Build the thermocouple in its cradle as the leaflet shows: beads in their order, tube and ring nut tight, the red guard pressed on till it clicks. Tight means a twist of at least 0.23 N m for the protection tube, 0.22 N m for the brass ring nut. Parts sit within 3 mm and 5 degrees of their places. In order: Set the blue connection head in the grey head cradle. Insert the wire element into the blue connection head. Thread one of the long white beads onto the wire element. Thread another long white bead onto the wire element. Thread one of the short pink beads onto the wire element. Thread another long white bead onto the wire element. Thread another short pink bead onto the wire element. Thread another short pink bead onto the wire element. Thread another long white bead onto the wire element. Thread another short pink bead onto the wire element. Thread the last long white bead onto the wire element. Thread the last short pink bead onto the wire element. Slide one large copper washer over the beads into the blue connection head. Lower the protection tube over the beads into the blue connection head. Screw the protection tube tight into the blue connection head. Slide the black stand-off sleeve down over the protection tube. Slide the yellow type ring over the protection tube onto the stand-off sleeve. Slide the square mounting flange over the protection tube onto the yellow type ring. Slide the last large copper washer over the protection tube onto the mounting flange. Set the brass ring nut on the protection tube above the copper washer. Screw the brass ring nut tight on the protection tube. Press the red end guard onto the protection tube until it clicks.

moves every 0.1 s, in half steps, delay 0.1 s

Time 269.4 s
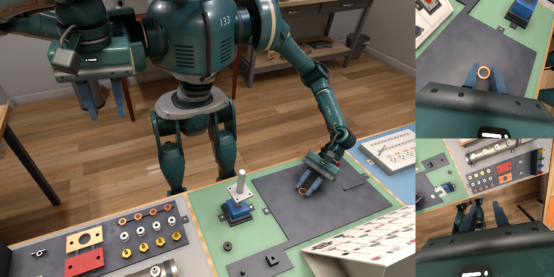C543 R460574343496600500404496472036e399539377 L583681377444570456439500579028e610626474

L439416483500512500500
L428422480500516500500
L422426477500516500500
L422426477502516500500
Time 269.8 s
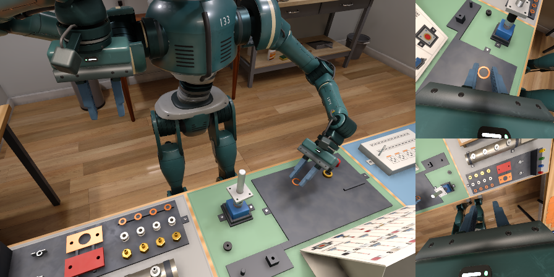C543 R460574343496600500404496472036e399539377 L571664374441571461445500584028e613623470

L422426477500516502500e487510438
L422426477500516502500
L422426479500516500500
L420428477500516500500
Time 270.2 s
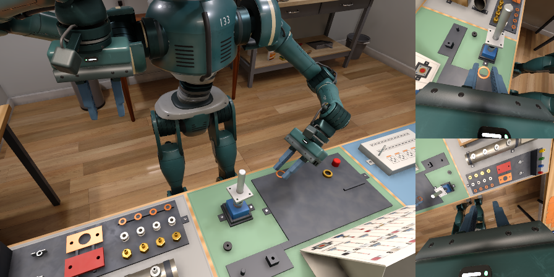C543 R460574343496600499404496472036e399539377 L555648369436571469456500590028e611624457

L416438475500514502500
L413452472500512502500
L422472473
L436490477
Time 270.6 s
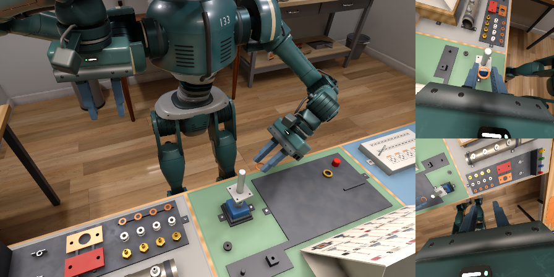C543 R460574343496600499404496472036e399539377 L536634364433570476466500594028e605623439

L460498483
L479500492
L490500497500500500500
hold
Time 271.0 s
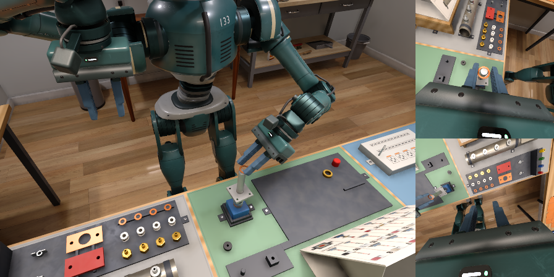C543 R460574343496600500404496472036e399539377 L527633360433570476466500594028e600624432

hold
L500502500
hold
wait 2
L500504500
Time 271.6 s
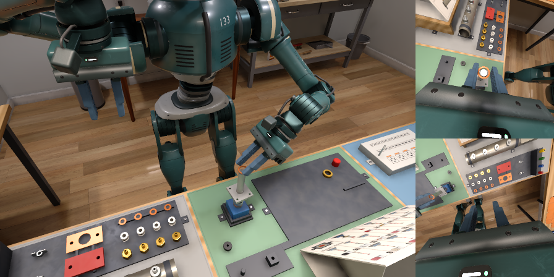C543 R460574343496600500404496472036e399539377 L526633360433570476466500594028e600624432

L498508500
L498508502
L500504502
hold
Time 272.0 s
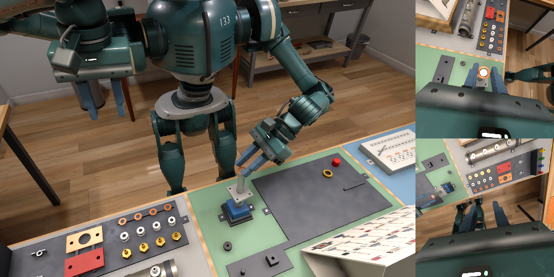C543 R460574343496600500404496472036e399539377 L526634360433570476466500594028e599624432

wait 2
L500502500
L498504500
L498506500
L500506500
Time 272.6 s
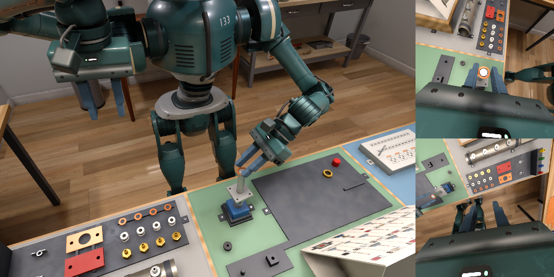C543 R460574343496600500404496472036e399539377 L526635360433570476466500594028e599625433

L500506500
L500504500
L500504500
hold
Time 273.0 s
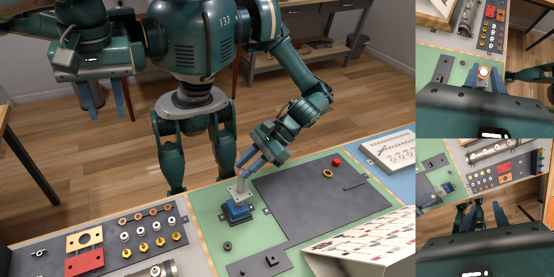C543 R460574343496600500404496472036e399539377 L526636360433570476466500594028e599625433

hold
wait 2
L500512500
L500524500
L500530500
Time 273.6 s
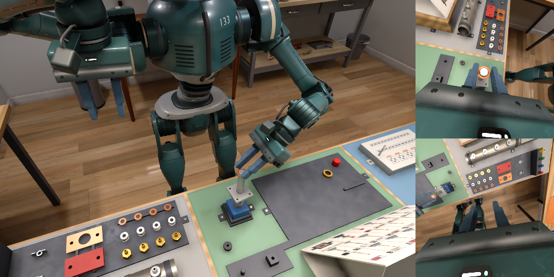C543 R460574343496600500404496472036e399539377 L526637360433570476466500594028e599625433

L500530500
L500530500
L502530500
L502530500
